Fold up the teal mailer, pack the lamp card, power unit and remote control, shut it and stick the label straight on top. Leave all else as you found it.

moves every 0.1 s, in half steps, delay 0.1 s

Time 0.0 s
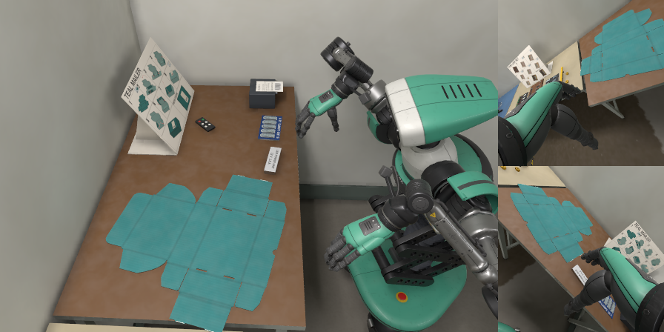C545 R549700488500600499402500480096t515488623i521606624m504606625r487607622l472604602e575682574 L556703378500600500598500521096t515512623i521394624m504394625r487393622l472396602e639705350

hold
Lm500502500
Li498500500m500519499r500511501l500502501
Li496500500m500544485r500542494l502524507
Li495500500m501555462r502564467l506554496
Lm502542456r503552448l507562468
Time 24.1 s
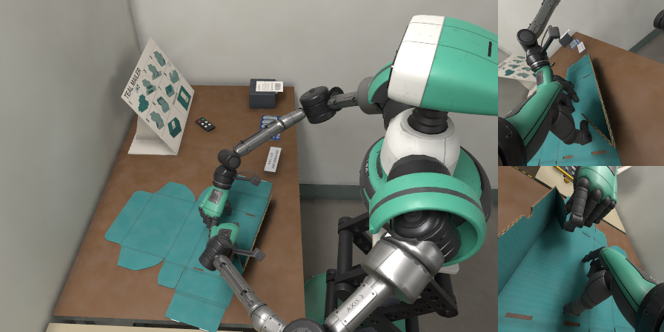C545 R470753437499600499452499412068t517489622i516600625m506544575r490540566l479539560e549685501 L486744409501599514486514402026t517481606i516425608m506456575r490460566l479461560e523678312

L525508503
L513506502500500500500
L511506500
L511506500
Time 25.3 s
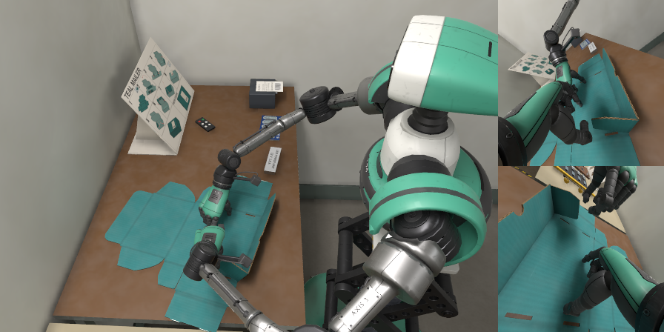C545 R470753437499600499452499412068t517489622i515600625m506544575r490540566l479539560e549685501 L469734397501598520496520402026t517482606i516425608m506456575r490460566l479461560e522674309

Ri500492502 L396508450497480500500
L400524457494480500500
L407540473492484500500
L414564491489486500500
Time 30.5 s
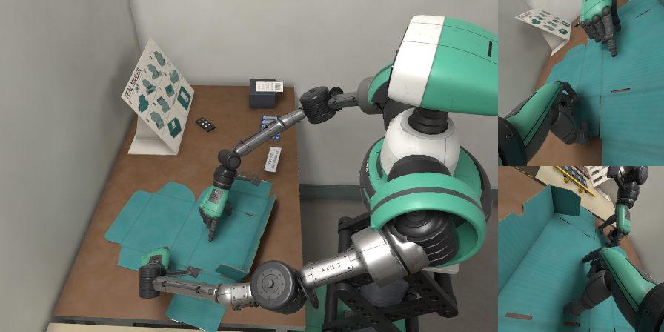C545 R470753437499600500452499412068t517489622i515600625m506544575r490540566l479539560e549685502 L435757395498599510517510402026t516481607i516425608m506456575r490460566l479461560e510681345

L503500511510500502500
L503496506520500503500t501500500
L500490500525500503500
L499486499524500505500
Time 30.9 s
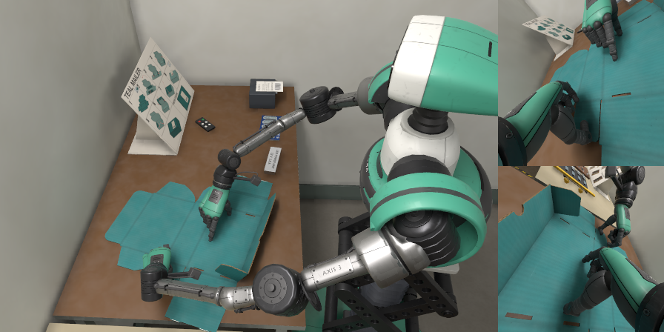C545 R470753437499600499452499412068t517489622i515599625m506544575r490540566l479539560e549685502 L436755397496598521516521404026t517482607i516425608m506456575r490460566l479461560e512683343

L499484499520500503500t499500500e506504483
L500484500518500502500e505502485
L499488499513500502500e503502492
L499494499507500502500
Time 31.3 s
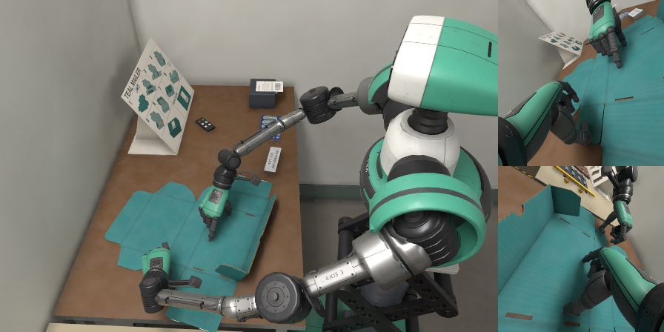C545 R470753437499600499452499412068t517489622i515599625m506544575r490540566l479539560e549685502 L436752397494594533516533407026t516482607i516425608m506456575r490460566l479461560e513684340

L499498501
hold
hold
hold
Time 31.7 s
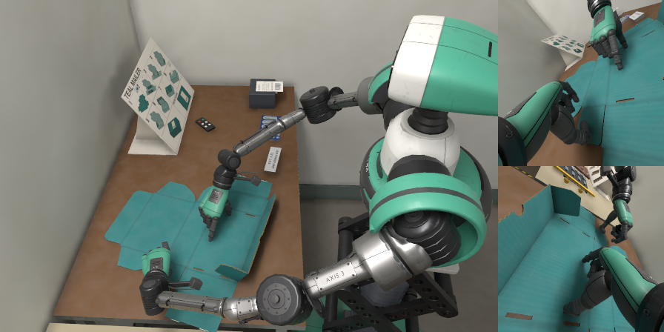C545 R470753437499600499452499412068t517489622i515599625m506544575r490540566l479539560e549685502 L436752397494594534516534407026t516482607i516425608m506456575r490460566l479461560e513684340

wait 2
L490504481485500495500
L485508464469500494500
L484510460466500494500
L488516467470500495500
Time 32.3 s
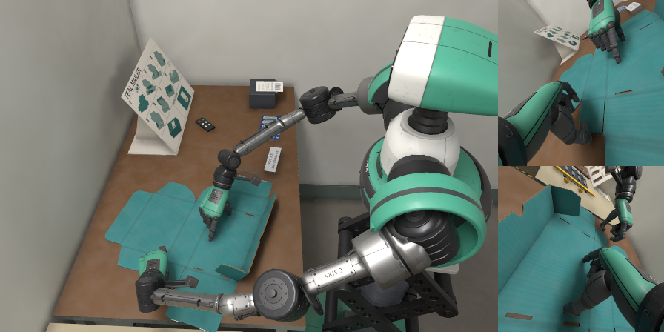C545 R470753437499600499452499412068t517489622i515599625m506544575r490540566l479539560e549685502 L434753391497598518517519403026t516482607i516425608m506456575r490460566l479461560e511681341

L492522483482500495500
L496526493
L499520501
L497508500499500501500
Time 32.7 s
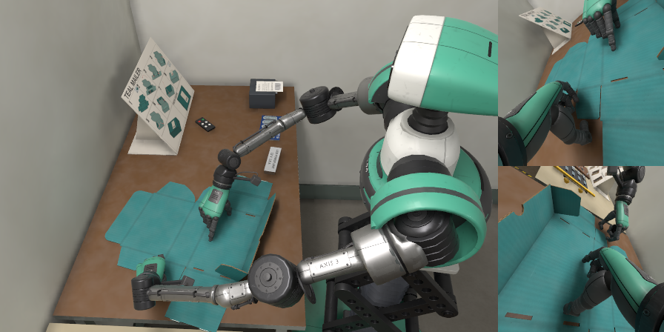C545 R470753437499600499452499412068t517489622i515599625m506544575r490540566l479539560e549685502 L433757388499599511517511402026t516482607i516425608m506456575r490460566l479461560e509679349

hold
L499502499
hold
hold
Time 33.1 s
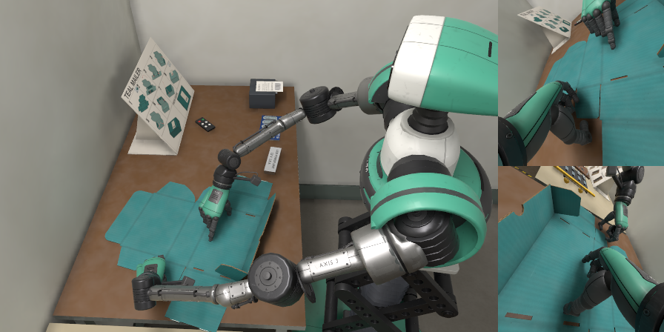C545 R470753437499600499452499412068t517489622i515599625m506544575r490540566l479539560e549685502 L433757388498599510517510402026t516482606i516425608m506456575r490460566l479461560e509679348

Lt500500499
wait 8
Ri500492502
hold
L500502506
L502502517
Ri500493501 L508502526
Ri501494501 L509502530t502500500
